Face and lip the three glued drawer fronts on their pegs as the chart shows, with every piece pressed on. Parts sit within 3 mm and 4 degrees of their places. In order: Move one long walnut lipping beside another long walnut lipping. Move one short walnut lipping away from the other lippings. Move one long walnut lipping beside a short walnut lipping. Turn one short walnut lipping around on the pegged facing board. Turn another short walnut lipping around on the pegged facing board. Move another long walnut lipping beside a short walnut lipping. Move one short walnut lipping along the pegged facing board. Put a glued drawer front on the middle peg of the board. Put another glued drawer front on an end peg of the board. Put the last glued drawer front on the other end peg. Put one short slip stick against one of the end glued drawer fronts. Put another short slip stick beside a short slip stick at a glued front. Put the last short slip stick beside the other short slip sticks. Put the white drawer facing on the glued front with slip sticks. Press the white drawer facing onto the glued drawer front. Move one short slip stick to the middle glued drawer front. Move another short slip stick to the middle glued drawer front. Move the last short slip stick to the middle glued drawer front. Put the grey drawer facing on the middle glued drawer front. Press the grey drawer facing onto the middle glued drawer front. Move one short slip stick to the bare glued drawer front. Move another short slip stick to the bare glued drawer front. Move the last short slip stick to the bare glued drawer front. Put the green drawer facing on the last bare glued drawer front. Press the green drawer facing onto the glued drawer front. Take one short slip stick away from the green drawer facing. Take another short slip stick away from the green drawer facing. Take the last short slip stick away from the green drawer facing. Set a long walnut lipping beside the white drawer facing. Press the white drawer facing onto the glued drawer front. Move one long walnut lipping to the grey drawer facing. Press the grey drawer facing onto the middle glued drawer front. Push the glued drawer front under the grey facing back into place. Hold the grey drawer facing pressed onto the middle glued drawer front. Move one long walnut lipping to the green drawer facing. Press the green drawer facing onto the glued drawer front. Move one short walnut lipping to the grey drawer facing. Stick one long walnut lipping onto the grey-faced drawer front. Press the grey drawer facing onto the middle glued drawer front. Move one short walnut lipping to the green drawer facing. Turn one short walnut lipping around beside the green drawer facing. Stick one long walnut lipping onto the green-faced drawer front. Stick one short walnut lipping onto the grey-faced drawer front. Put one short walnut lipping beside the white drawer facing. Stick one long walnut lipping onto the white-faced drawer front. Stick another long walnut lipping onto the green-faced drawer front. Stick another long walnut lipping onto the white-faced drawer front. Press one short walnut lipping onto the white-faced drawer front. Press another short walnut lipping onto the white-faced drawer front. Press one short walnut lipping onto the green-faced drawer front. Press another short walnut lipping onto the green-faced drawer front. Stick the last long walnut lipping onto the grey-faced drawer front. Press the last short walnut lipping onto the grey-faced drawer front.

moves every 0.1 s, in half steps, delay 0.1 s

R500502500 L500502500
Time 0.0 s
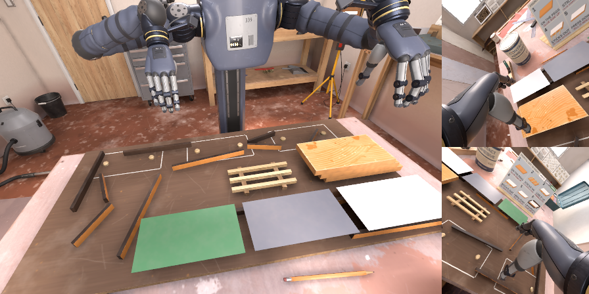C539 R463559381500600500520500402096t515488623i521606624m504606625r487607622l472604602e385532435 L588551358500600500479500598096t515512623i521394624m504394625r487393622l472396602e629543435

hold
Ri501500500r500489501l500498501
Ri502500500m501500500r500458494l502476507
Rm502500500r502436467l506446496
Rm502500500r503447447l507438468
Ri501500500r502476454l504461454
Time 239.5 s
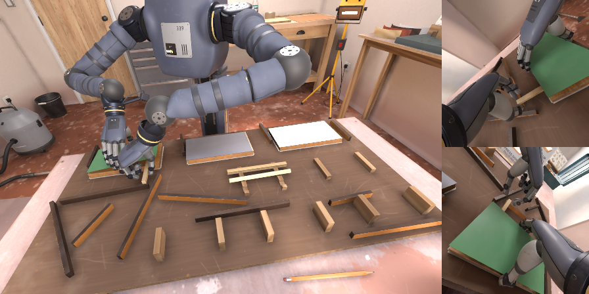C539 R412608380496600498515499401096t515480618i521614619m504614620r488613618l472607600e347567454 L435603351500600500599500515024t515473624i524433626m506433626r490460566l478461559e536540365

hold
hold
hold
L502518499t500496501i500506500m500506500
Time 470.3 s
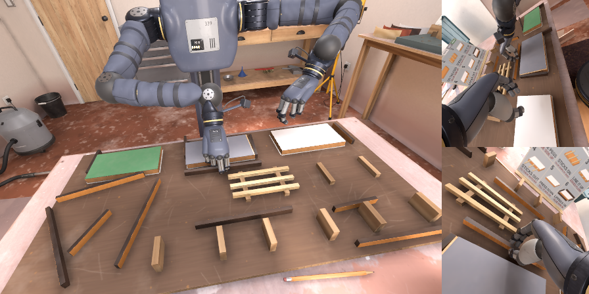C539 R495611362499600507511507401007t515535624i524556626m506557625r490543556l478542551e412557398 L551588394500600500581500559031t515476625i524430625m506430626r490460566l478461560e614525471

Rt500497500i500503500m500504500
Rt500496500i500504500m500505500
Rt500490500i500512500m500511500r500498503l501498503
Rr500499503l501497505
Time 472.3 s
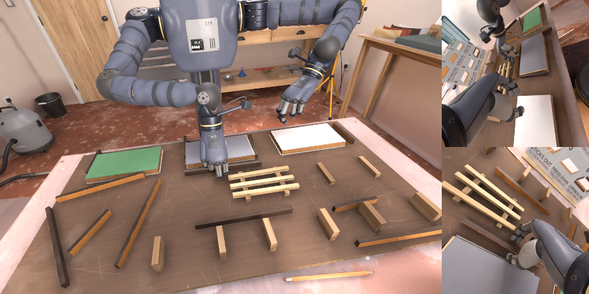C539 R493609362497595531511531405032t515524624i524570626m506570625r490540566l479539560e414554396 L551588394500600500581500559031t515476625i524430625m506430626r490460566l478461560e614525471

R501504502512500501500
R501504502512502501500
R501502502512502501500
R501502506510500502500
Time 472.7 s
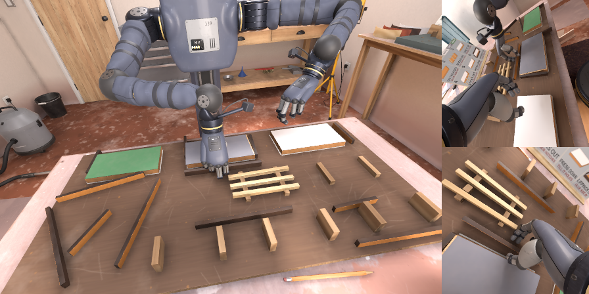C539 R493610362496592539510539409032t515524624i524570626m506570625r490540566l479539560e417554396 L551588394500600500581500559031t515476625i524430625m506430626r490460566l478461560e614525471

R498502510505500502500
R496504515503500501500
R495504518
R494502521e488494499
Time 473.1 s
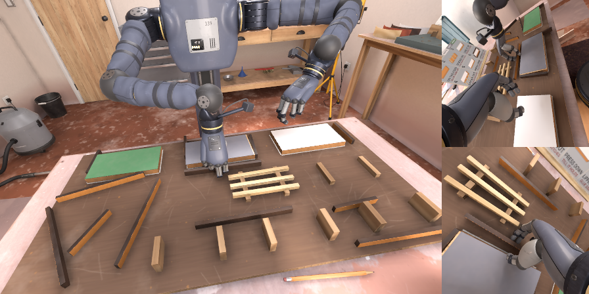C539 R493610365495590543509543410032t515524624i524570626m506570625r490540566l479539560e417555396 L551588394500600500581500559031t515476625i524430625m506430626r490460566l478461560e614525471

R494502521
R497500517
R499502516
R498502514
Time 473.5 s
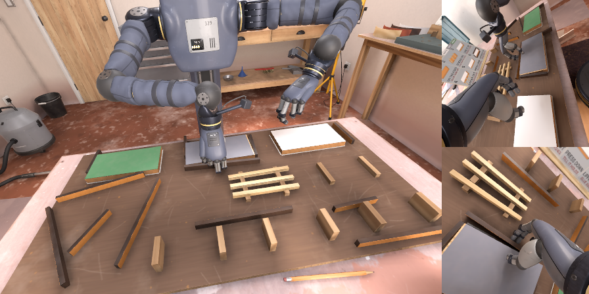C539 R492610370495590543509543410032t515524624i524570626m506570625r490540566l479539560e414555397 L551588394500600500581500559031t515476625i524430625m506430626r490460566l478461560e614525471

R498502514
R498502510
hold
hold
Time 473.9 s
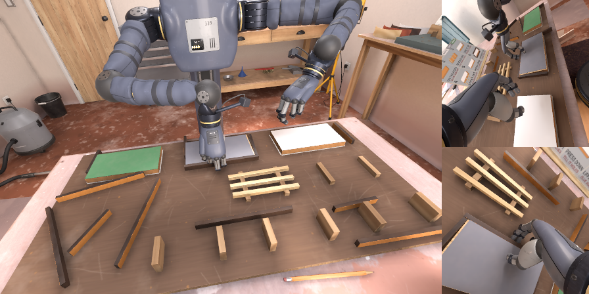C539 R491610371495590542509543410033t515524624i524571626m506571625r490540566l479539560e413555397 L551588394500600500581500559031t515476625i524430625m506430626r490460566l478461560e614525471

hold
Ri500498499m500498500
hold
Rm500497499
hold
R500502500
R502502495500496500500i499498500m500497500
R499500489500492500500
R485500487
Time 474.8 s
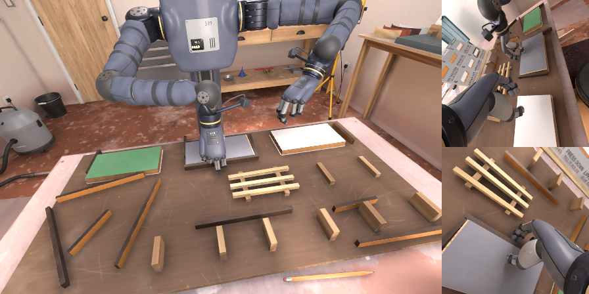C539 R491610371495590542510543410031t515524624i524569625m506570625r490540566l479539560e414555397 L551588394500600500581500559031t515476625i524430625m506430626r490460566l478461560e614525471

R466500485500498500500i500501500m500501500
R447500488
R437500490
R434502492m500501500
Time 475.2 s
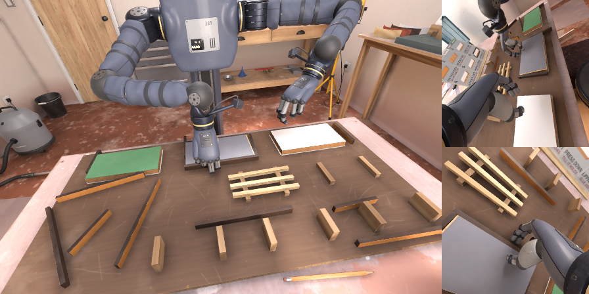C539 R485609368494590542513543411031t515524624i523569625m506569625r490540566l479539560e408554397 L551588394500600500581500559031t515476625i524430625m506430626r490460566l478461560e614525471

R438502492
R454500496e460488509
R472502502e473488504
R488502508
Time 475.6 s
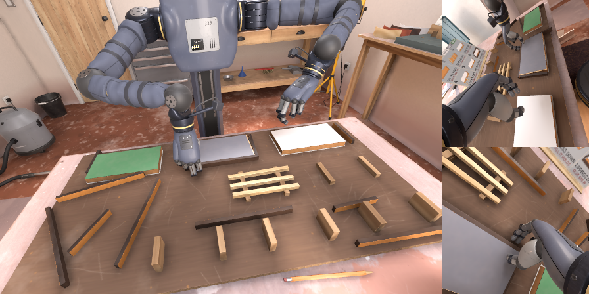C539 R472609367494590542513543411032t515524624i523570625m507570625r490540566l479539560e397553400 L551588394500600500581500559031t515476625i524430625m506430626r490460566l478461560e614525471

R495502512
hold
hold
hold
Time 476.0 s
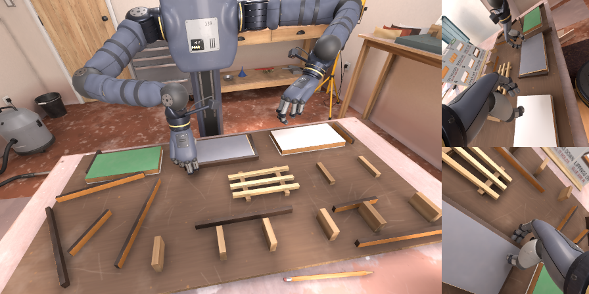C539 R470609368494590542513543410033t515524624i523571625m507571625r490540566l479539560e395553401 L551588394500600500581500559031t515476625i524430625m506430626r490460566l478461560e614525471

hold
Rm500498500
Ri501498500
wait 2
R503500492
R503494483m499498499
R502476486500498500500i499499500
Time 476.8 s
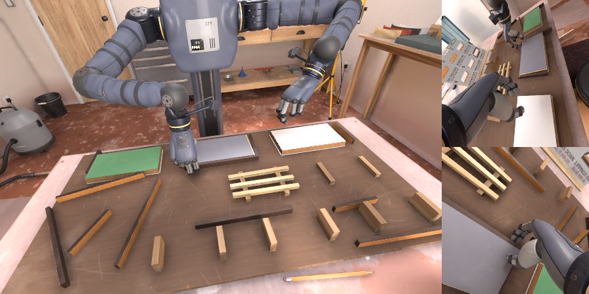C539 R470609367493590542513543411031t515524624i524569625m507569625r490540566l479539560e395553400 L551588394500600500581500559031t515476625i524430625m506430626r490460566l478461560e614525471

R500462496497494499500i499500500m500501500
R499470503495484498500
R498488505490474498500i500501500
R497500508488468497500
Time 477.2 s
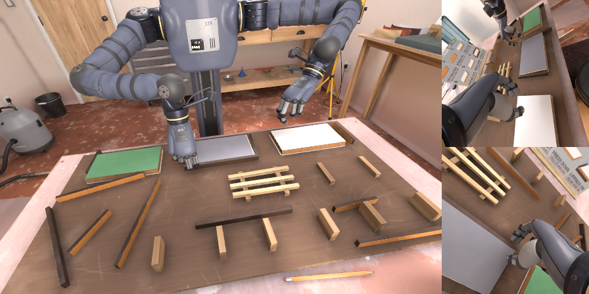C539 R470602366491592539521540411031t515524624i523569625m506570625r490540566l479539560e395550400 L551588394500600500581500559031t515476625i524430625m506430626r490460566l478461560e614525471

R497502508488466495500 L497502499500498500500
R497502508488466495500 L483504493501490497500e493486481
R495500507488466495500 L466504485504482494500e491484462
R495502507488466495500 L448504476507474492500e479482439
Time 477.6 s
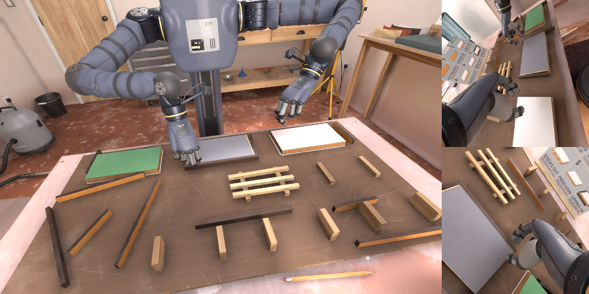C539 R469602367485595527544531416032t515524624i524570625m506570625r490540566l479539560e390550402 L549588393501600501578498563031t515476625i524430625m506430626r490460566l478461560e614524470

R495502507489466492500e469494513 L436510473509468491500
R495504509491464491500 L431510469510466488500e462480412
R495500504490466489500 L430508470511464490500
R495506507491466491500 L431514472512464492500
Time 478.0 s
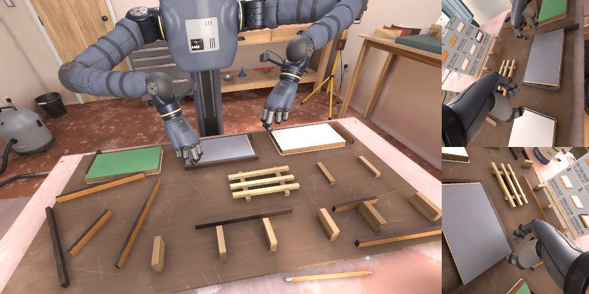C539 R468602369486598514569520431032t515524624i524570625m506570625r490540566l479539560e382549405 L533590387508599511558487581031t515476625i524430625m506430626r490460566l478461560e605519449

R495502507491466491500 L431516469512464492500
R495502507492466488500 L431518469513464494500
R495502507494466487500 L431520469513464494500
R495502507494466487500 L432522471513464496500e423498429
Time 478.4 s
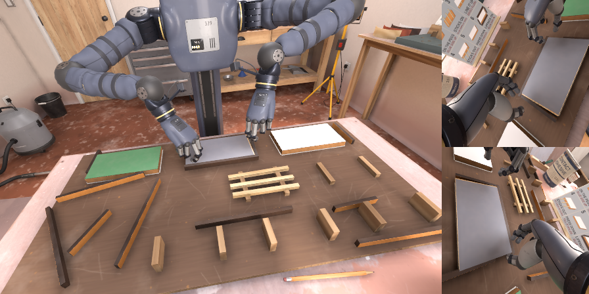C539 R467602370490599505584511448032t515524624i524570625m506570625r490540566l479539560e378550408 L520593381508597521537477590031t515476625i524430625m506430626r490460566l478461560e595519434

R494502505494466487500 L432522471512464497500
R494504505496466487500 L434524470513464498500
R494504505497464488500 L434528470514466497500
R494504505497464488500 L434530470515466499500
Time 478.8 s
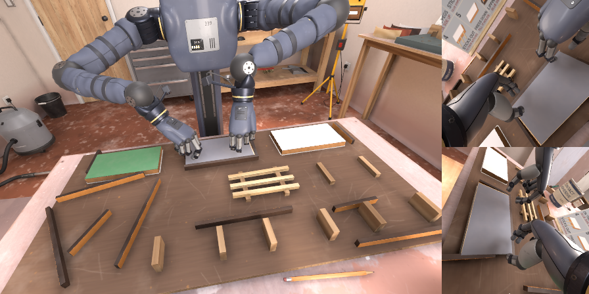C539 R466603371500600500597500475032t515524624i524570625m506570625r490540566l479539560e373550412 L503598374503594535508465593031t515476625i524430625m506430626r490460566l478461560e573522417

R494504505497466486500 L437530471513466500500
R494504505499466485500 L450526475509472500500e436514473
R494504505500466487500 L463520484507480501500e454506483
R495502504500468487500 L480510492
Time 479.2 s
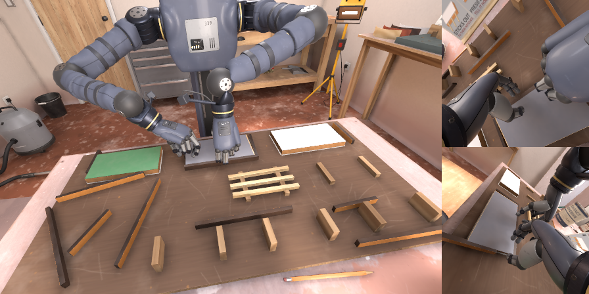C539 R465603372510600500599490497032t515524624i524570625m506570625r490540566l479539560e371552414 L492603369495591542489458590031t515476625i524430625m506430626r490460566l478461560e561526412

R497504504500472487500
R498504501501482484500
R496506502502492481500
R496504500504498480500
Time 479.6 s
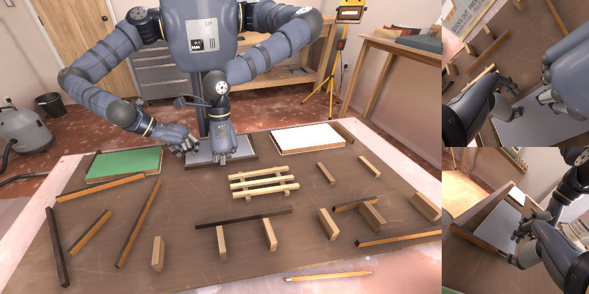C539 R465603373521598503597479514032t515524624i524570625m506570625r490540566l479539560e372556415 L491603369494590543487457589031t515476625i524430625m506430626r490460566l478461560e558526411

R496502497504500480500
R497504499503500479500e494510514
R497504499503500479500 L502504499500498500500
R497504499502500481500
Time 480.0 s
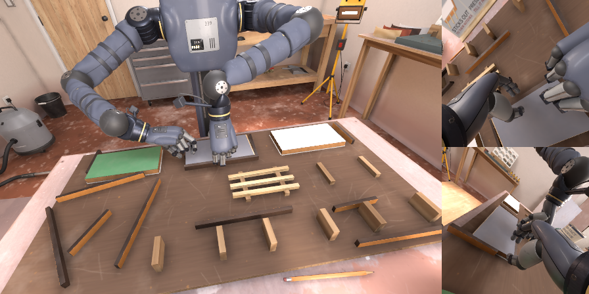C539 R464603373536593505592463514032t515524624i524570625m506570625r490540566l479539560e371559419 L491603369494590543487457589031t515476625i524430625m506430626r490460566l478461560e558526411

R500504500502500486500 L501504502500500500500
R500504500502500490500
hold
hold
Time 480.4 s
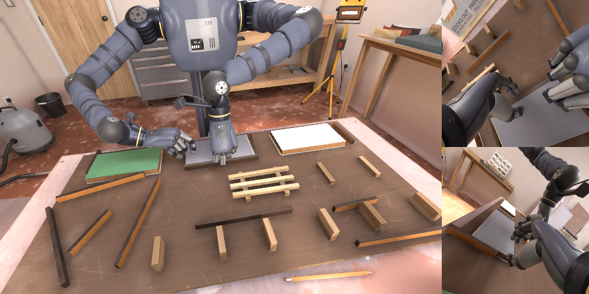C539 R464603373545589506588454513032t515524624i524570625m506570625r490540566l479539560e370562421 L491604369494590543487457589031t515476625i524430625m506430626r490460566l478461560e558526411

hold
R500518500 L502512499
R499532503 L502522499
R502532504 L501528497
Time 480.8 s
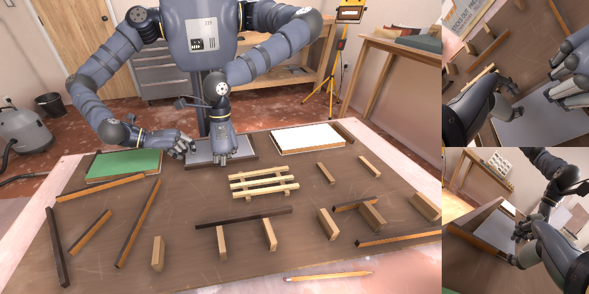C539 R464605373545589506588454513032t515524624i524570625m506570625r490540566l479539560e371563421 L491605369494590543487457589031t515476625i524430625m506430626r490460566l478461560e558527411

R508524503 L501526497
R510514502 L500518500
R510504502
R507498501
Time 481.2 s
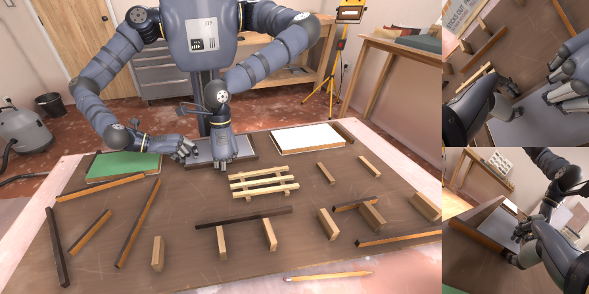C539 R465609373545589506588454513032t515524624i524570625m506570625r490540566l479539560e372565422 L491609369494590543487457589031t515476625i524430625m506430626r490460566l478461560e557530410

R503496501
R500496500
R502496499
R502498499
